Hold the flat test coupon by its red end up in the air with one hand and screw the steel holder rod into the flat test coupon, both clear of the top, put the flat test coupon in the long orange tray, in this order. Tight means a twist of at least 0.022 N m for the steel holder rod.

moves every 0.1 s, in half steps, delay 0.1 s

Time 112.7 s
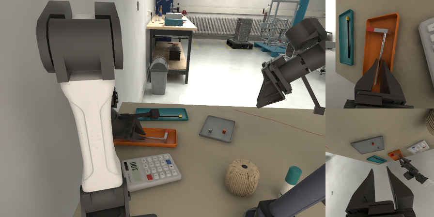C528 R575571394437572529460501409035 L487601392535578552485559421015

L483420482
L487420482
L494432484
L498448488
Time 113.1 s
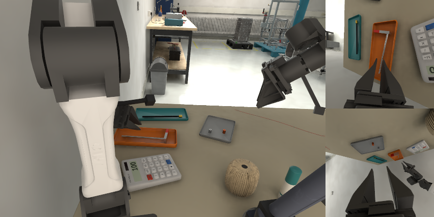C528 R575571394437572529460501409035 L484588389535578552485559421015

L500470494
L500484498
hold
hold
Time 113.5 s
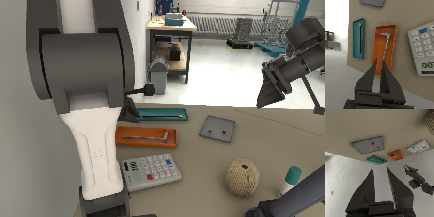C528 R575571394437572529460501409035 L484582387535578551485559421015

hold
hold
hold
hold
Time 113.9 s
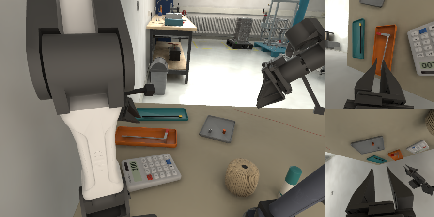C528 R575571394437572529460501409035 L484582387535578551485559421015

hold
hold
hold
hold
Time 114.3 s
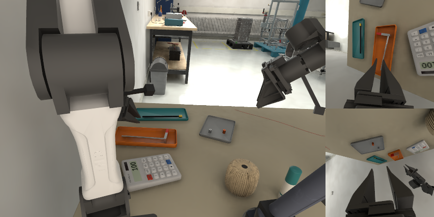C528 R575571394437572529460501409035 L484582387535578551485559421015

done
